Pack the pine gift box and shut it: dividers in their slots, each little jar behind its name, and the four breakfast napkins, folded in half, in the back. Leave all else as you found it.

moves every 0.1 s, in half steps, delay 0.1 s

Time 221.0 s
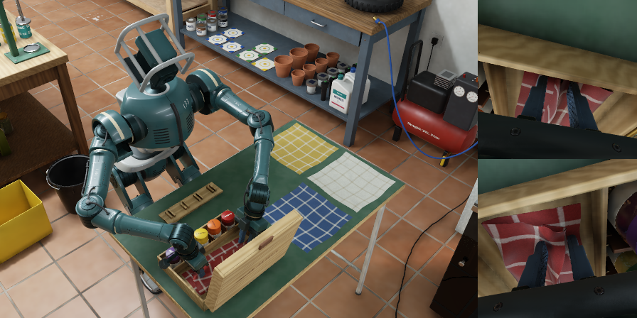C541 R474830488516598514430502572024e393776504 L510831516480596482569501428024e524763600

L499500501
hold
hold
hold
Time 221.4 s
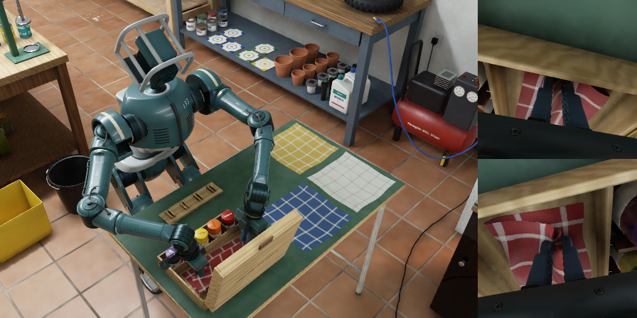C541 R474830488516598514430502572014e393776504 L510831516480596482569501428014e525763600

R501500499500500500493 L500500500500500500493
R501500499500500500493 L500500500500500500493
R500500500500500500495
L500500500500500500495
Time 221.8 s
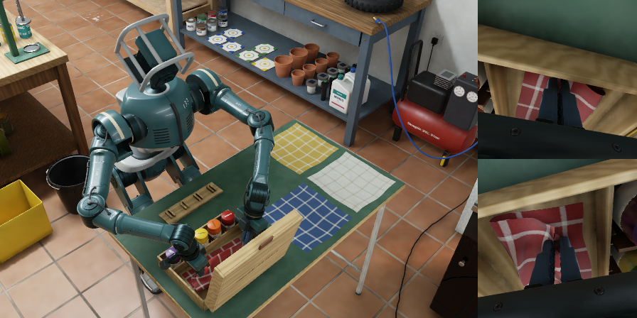C541 R474830488516598514430502572009e393776504 L510831516480596482569501428003e525763600

hold
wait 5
R500498500 L500496500
R501494499 L500492500
R501484499 L500484500
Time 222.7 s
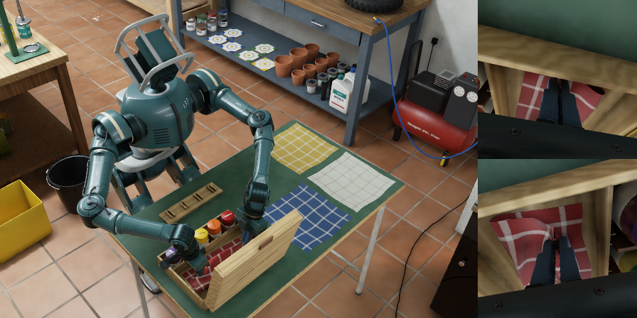C541 R474830488516598514430502572008e393776504 L510831516480596482569501428002e525763600

R503478497 L497476500
R504466498 L497466500
R506458497 L497460500
R506456497 L499458501
